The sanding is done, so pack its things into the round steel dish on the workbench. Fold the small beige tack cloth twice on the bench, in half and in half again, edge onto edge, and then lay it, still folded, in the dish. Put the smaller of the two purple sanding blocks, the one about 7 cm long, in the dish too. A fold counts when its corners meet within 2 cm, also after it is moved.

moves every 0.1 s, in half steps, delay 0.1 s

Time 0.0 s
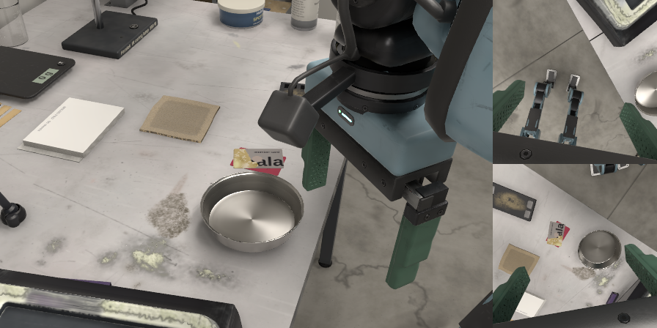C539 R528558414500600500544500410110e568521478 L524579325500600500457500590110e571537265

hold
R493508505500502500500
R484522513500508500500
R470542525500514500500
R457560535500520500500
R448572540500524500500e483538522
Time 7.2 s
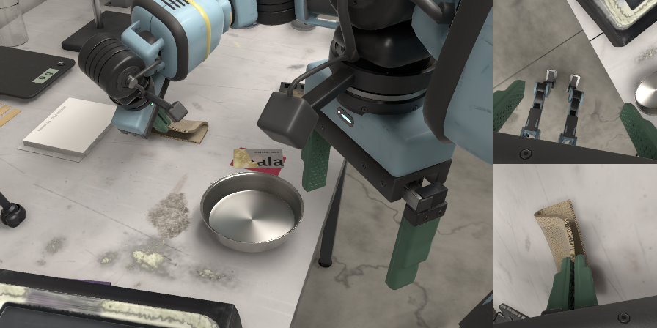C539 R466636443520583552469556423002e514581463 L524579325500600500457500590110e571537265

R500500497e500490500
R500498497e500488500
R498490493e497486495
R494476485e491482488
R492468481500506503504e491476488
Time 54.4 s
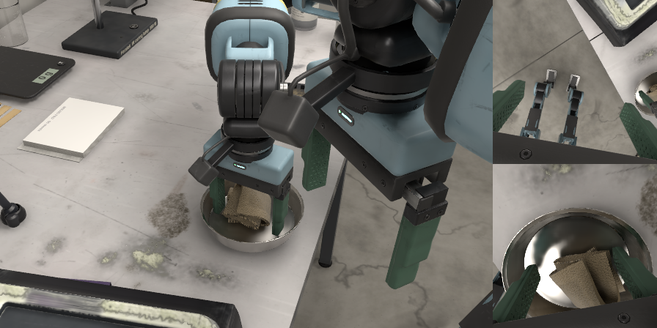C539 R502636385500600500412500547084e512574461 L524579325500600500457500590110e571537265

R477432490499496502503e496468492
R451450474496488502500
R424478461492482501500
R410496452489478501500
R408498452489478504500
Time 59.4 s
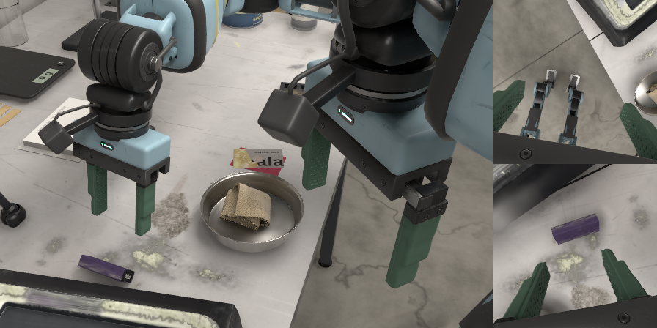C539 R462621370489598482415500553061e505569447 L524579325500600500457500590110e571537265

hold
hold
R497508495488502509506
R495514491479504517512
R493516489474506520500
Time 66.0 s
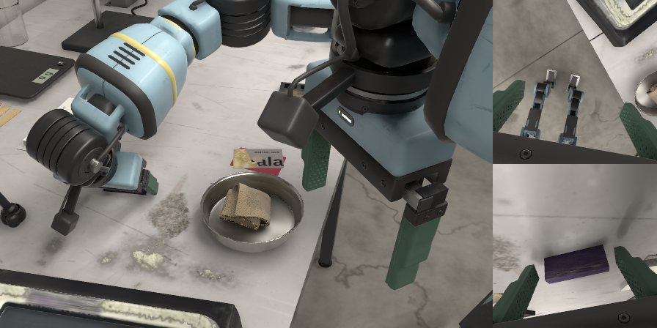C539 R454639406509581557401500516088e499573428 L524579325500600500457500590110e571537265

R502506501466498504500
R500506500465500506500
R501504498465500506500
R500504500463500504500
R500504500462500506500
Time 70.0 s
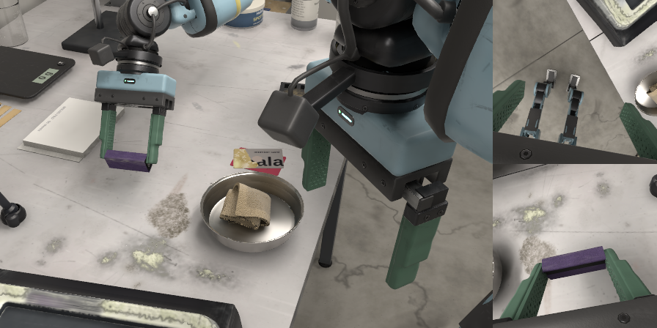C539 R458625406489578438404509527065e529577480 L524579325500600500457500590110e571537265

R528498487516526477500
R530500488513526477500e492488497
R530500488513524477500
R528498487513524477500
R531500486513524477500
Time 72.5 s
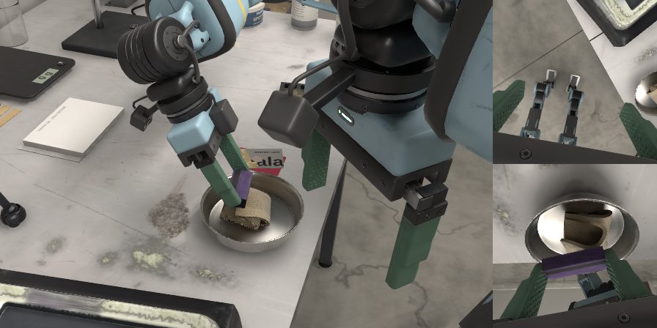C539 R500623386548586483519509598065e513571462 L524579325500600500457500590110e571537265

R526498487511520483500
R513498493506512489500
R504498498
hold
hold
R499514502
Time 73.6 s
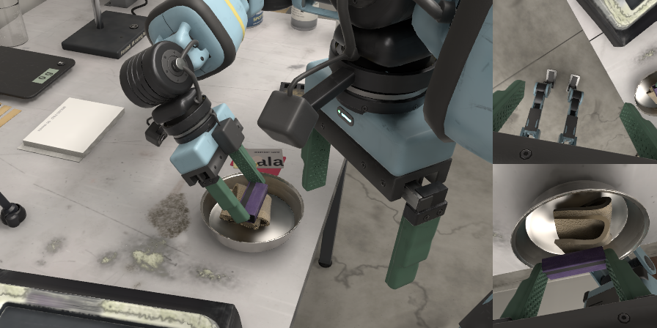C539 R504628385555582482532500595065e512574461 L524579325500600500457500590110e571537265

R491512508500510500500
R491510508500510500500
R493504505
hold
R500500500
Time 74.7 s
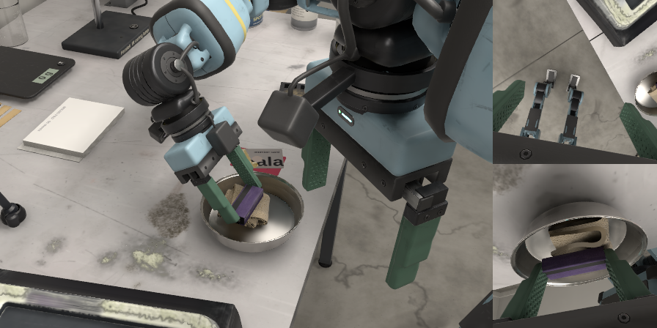C539 R501631387552582474545500589065e515575465 L524579325500600500457500590110e571537265

R498502503500518500500
R498502503500518500500
R496502502499518502500
R499502502500516500500
R499500502500510500500
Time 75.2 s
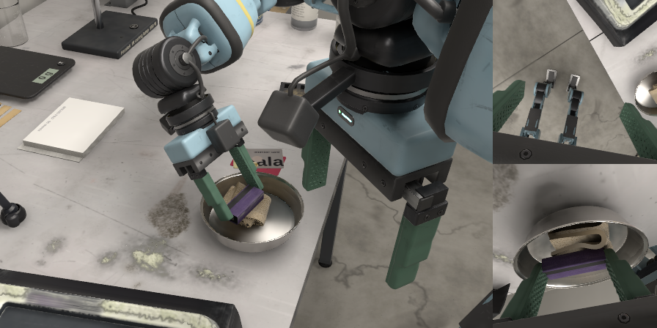C539 R500631388546582465560500580065e518575469 L524579325500600500457500590110e571537265

hold
hold
hold
R498498503500508500500
R495496506500518500500
R495496509500520500500
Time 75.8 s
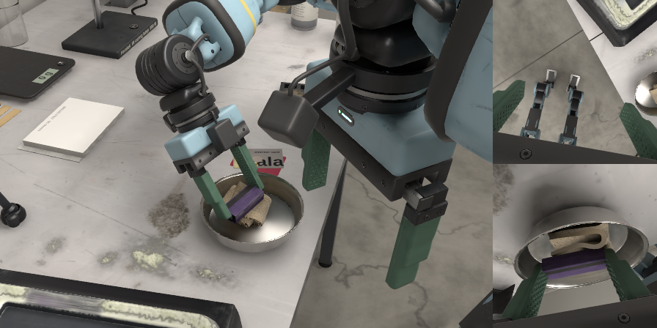C539 R500631388544582463564500577065e520575471 L524579325500600500457500590110e571537265

R497498508500520500500
R497500508500520500500
R497500508500518500500
R498500506500510500500
hold
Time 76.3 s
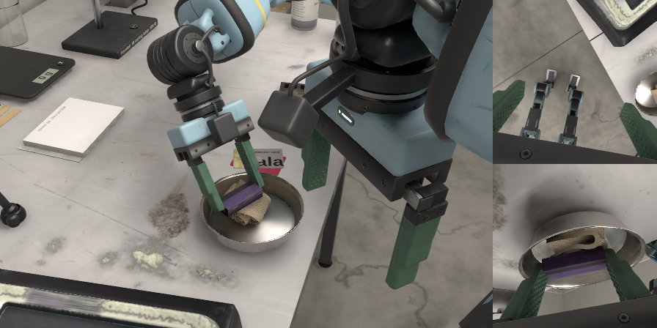C539 R499631390537582456577500564065e525575476 L524579325500600500457500590110e571537265

hold
L497508513499508504493
L496518528501516508480
L495526542501522511500
L493532551500528516487
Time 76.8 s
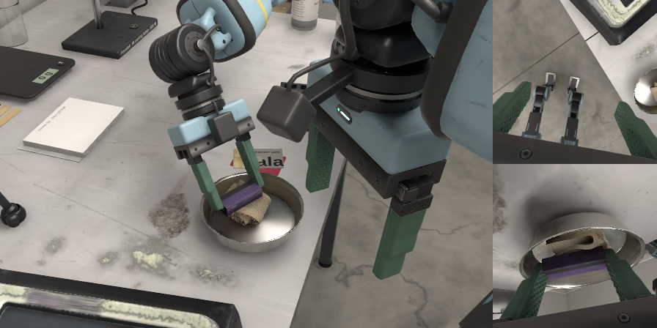C539 R499631391536582455578500562065e525575476 L523581328497600500463499593090e570538266

L494534556501530518500
L492534555502530517487
L492534555502530517500
L494534556502530517487e487512520
L495534555502530517500e487510523
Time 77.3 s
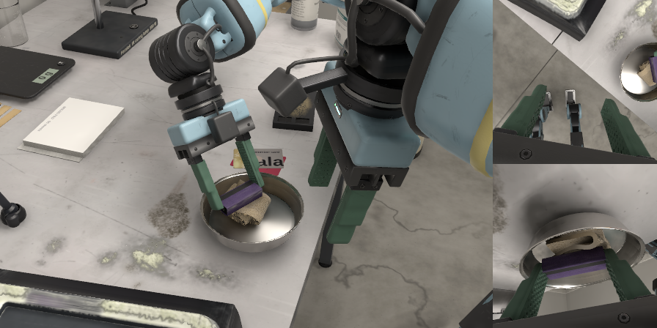C539 R499631391536582455578500562065e525575476 L521590343482598504490494599064e566542271

L494534556502530517487
L494532556502530517500
L492534555502530517487
L492534555501530518500
L495534558501530518487
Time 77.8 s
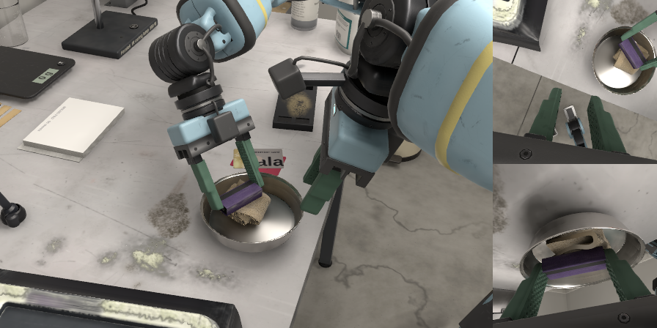C539 R499631391536582455578500562065e525576476 L520599358469594513520494598025e561546277

L495534558502530517500e488514529
L493540558502530517494e486520530
L487550556502526517500e485530529
Re498494499 L482562552502522514495
L479568542503514512500
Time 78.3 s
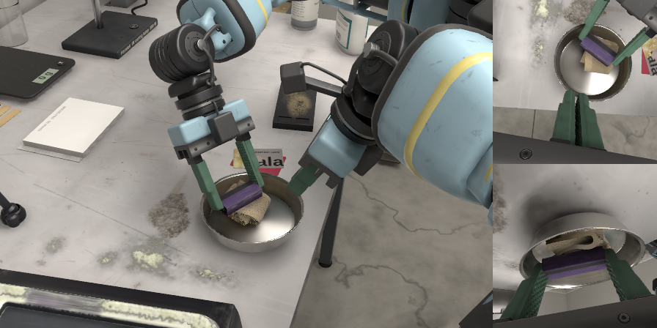C539 R499631391536582455578500562065e525576476 L517610374459588524547498588003e557552286

L478568531504506508500e485558522
L481556521503502505500e487568513
L487540513502500504500
L493520505
L499506502
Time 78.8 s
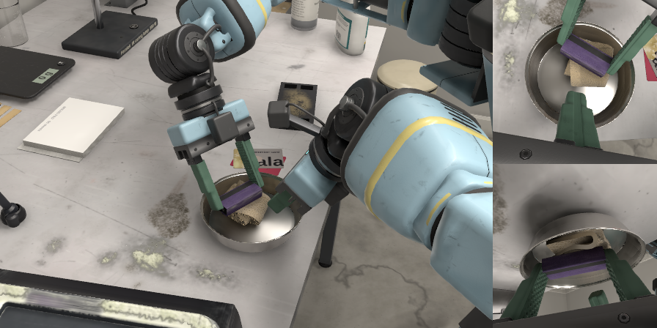C539 R499631391536582455578500562065e525575476 L512626382454584529553500585000e554567292

hold
hold
hold
Le498530496
Le498554493
Le501562493
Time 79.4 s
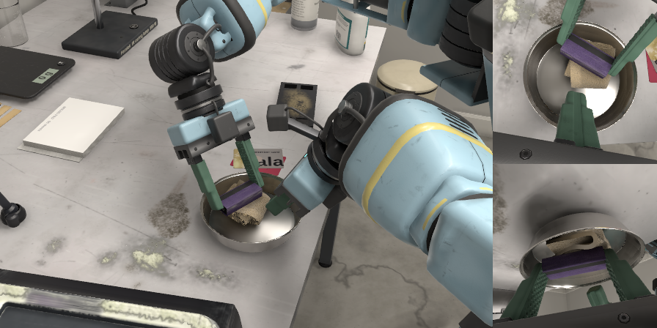C539 R499631391536582455578500562065e525575476 L512627382454584529553500585000e553569292

Le502560497
Le504560498
L500502500e506562502
L499506502e507554508
L498520506
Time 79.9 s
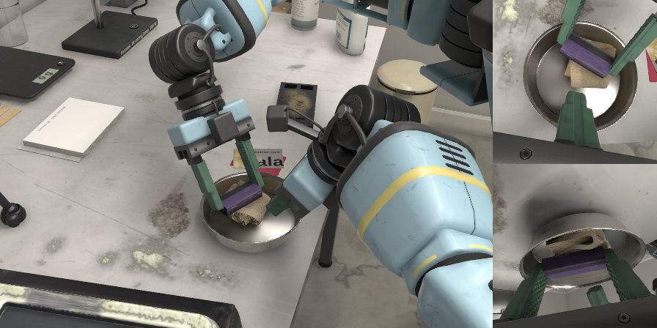C539 R499631391536582455578500562065e525575476 L512627382454584529553500585000e554586291

L498534509
L497540510
L496538512
L491522511
L489508507
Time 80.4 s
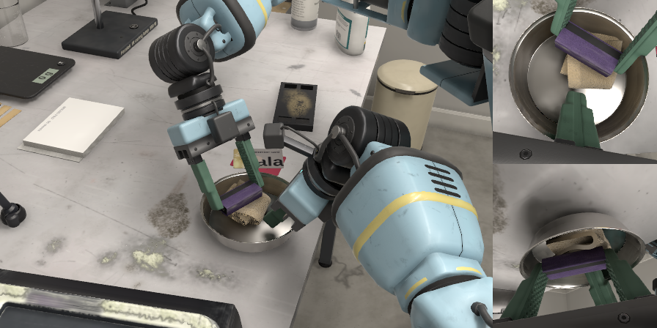C539 R499631391536582455578500562065e525575476 L511635384454584529553500585000e555594294

R500500503 L488502506
R502500504 L489500507
R502502504 L488500509
R502502504 L488500509e501510511
R502500504 L489500507e503514512
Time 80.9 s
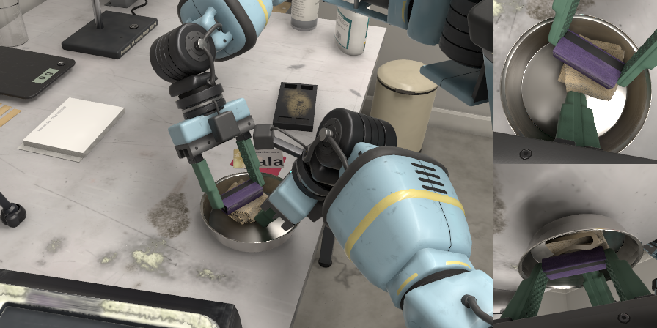C539 R499631392536582455578500562065e526575477 L508636386454584529553500585000e555594296

L491500505e501504508
hold
hold
L500500500
hold
L498500499500502500500
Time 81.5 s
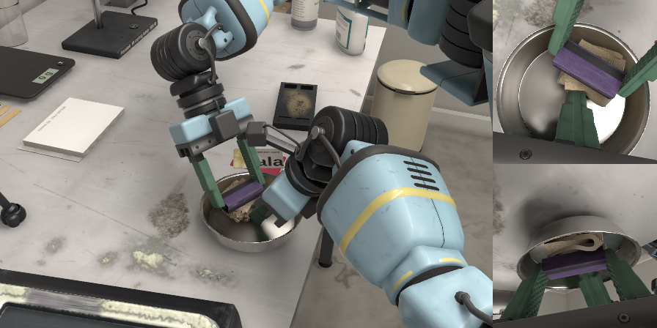C539 R499631392536582455578500562065e526575477 L506636388454584529553500585000e556596298

R502502501 L497500500500508500500
L496500502500514500500
R500502503 L496500502500516500500
L494500501500516500500
L494500501500514500500
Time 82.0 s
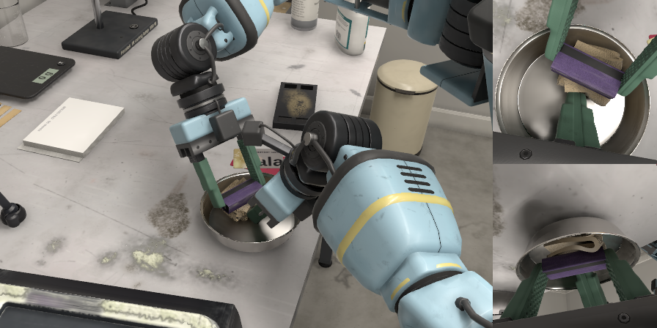C539 R500631393536582455578500562065e526575477 L505636388457584533561500579000e556596297

L497500500502512501500
hold
L500500500500502500500
hold
hold
L508494493500496500500
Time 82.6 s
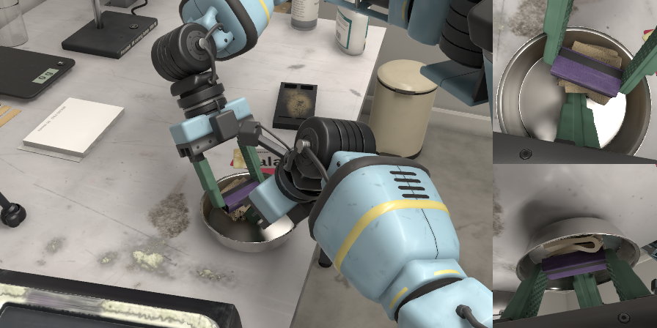C539 R500631393536582455578500562065e526575477 L505636388459584537567500574000e556596296

L514488486500494500500
R505502491500492500500 L516482477500490500500
R509502482500484500500 L515480471500488500500
R513502474500478500500 L512478469500488500500
R515502474500476500500 L510478467500488500500
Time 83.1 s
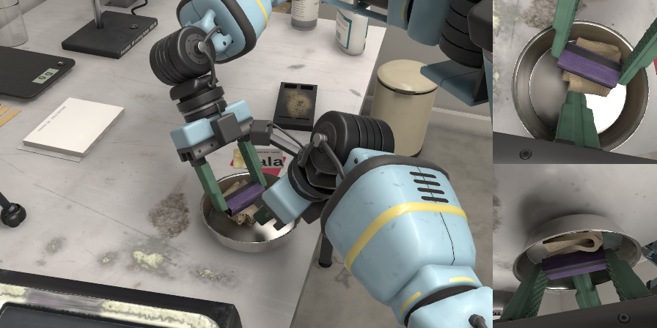C539 R501631391538582457574500567065e524575475 L508633383457584534562500579000e556595291

R516500477500476500500 L510480472500488500500e499484479
R513498480500478500500 L506484477498490499500
R507490488500486500500 L503490487
R500480497
R498472506500498500500
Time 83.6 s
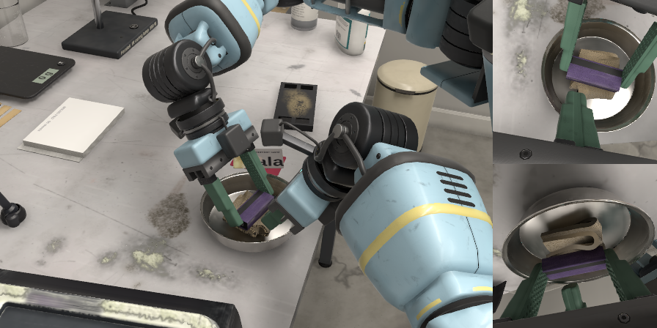C539 R504631385546582466560500580065e518575469 L510628376454584529554500584000e556592286

R497470510500496500500
R495478516500492500500
R494488518500490500500
R497496510500492500500
hold
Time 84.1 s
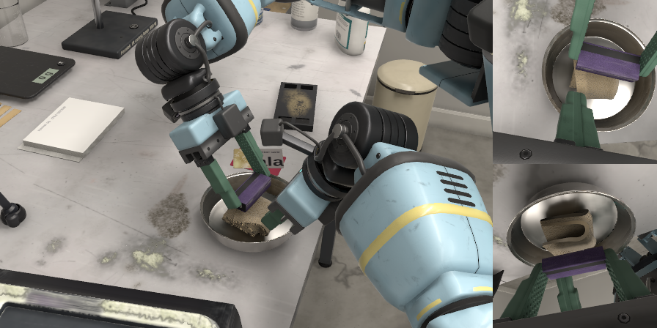C539 R503625388548582468555500583065e519574470 L510628376454584529554500584000e556592286

R500500500
hold
L500500500500498500500
L490506500500490500500
L479512501500484500500
L475514503500480497500
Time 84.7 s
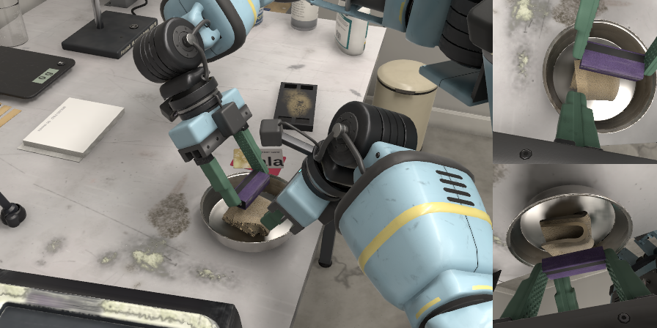C539 R503625389548582469554500584065e519574470 L509629376453584528551500586000e556592287

L475514503500480497500
L480514502498486499500
L488514503
L492514504500498500500
L495514506
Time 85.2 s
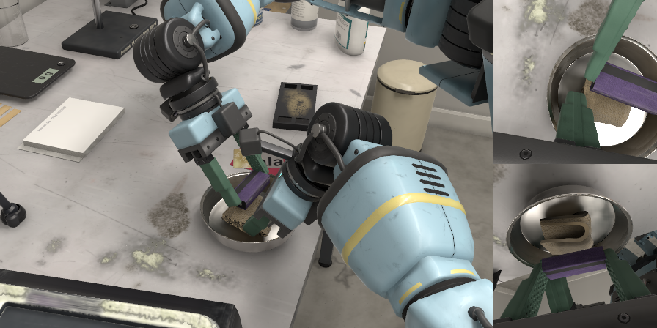C539 R503625389548582469554500584065e519574469 L504632377452585521539500592000e555593293

L495514506
L493514505
hold
hold
hold
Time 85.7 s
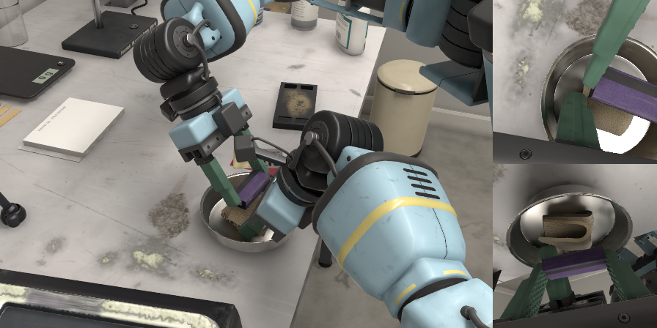C539 R503625388548582469554500584065e519574469 L502635379451585521539500592000e556595295

R497506498500496500500
R494514495500492500500
R492516497500496500500
R494514501500504500500
R496512505500510500500
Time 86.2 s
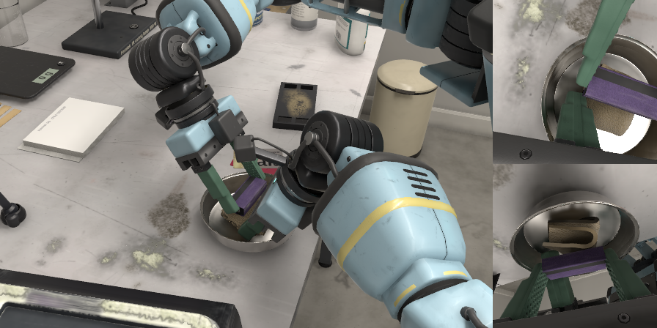C539 R502627388549582470551500586065e517574468 L502636379451585521539500592000e556595295

R498508506500514500500
R498508506500516500500e513492516
R498508506500516500500e515494517
R499506507500516500500
R499506507500518500500
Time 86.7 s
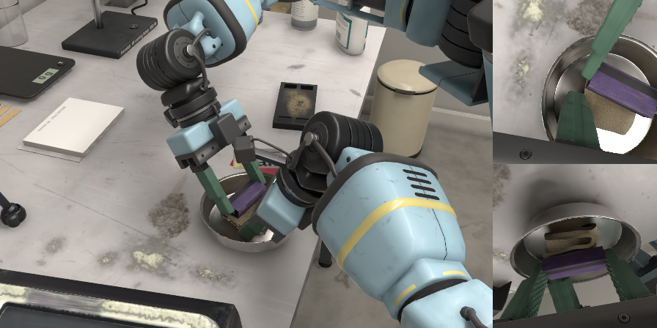C539 R501630389545582464563500578065e520574471 L502636379451585521539500592000e556595295

R499508507500516500500
R501508506500514500500
R500504503
hold
hold
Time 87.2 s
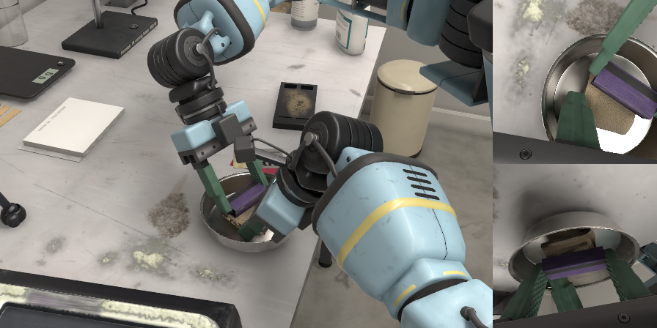C539 R501631391540582459571500570065e524575475 L502636379451585521539500592000e556595295

R500486500500498500500
R503474500502494497500
R506476499511490489500
R507484501519490482500
R509490502523490477500
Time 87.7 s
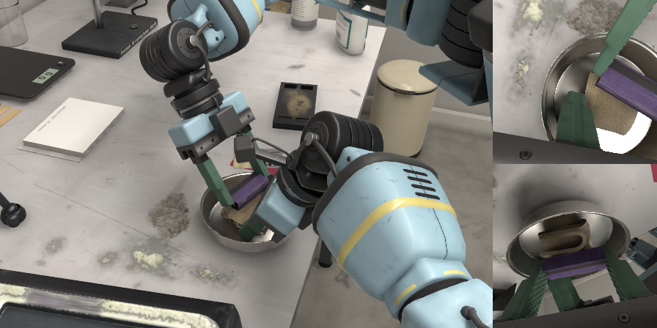C539 R502627391547582466567492573065e522574473 L502636379451585521539500592000e556595295

R509494502524492476500
R509494502526492477500
R509494502526490477500
R509498502522492479500
R507504501518494484500
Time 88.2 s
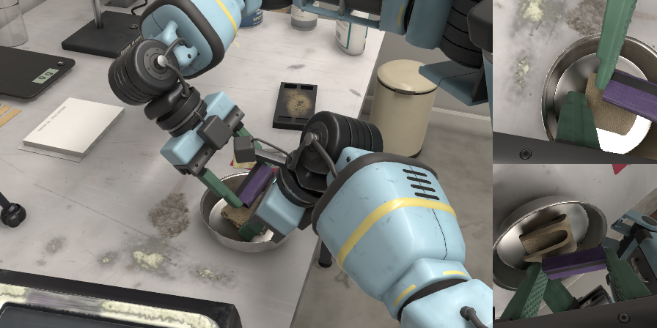C539 R505625391566574489556461573065e512573461 L502636379451585521539500592000e556595295

R504510501510496490500
R502516501
R502520501
R500518500500500500500
R500510500
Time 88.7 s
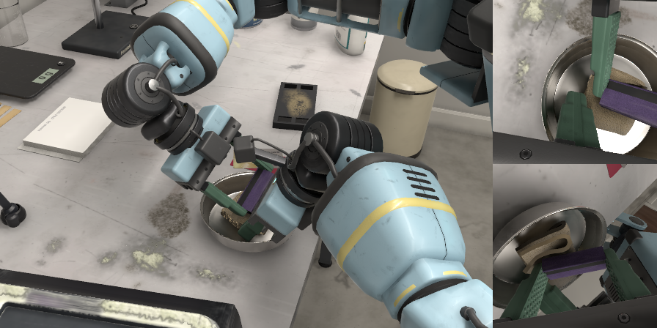C539 R505629391571570495552453572065e509575456 L502636379451585521539500592000e556595295

hold
hold
hold
R500502503500504500500
R501502506500510500500
R501502506502512501500
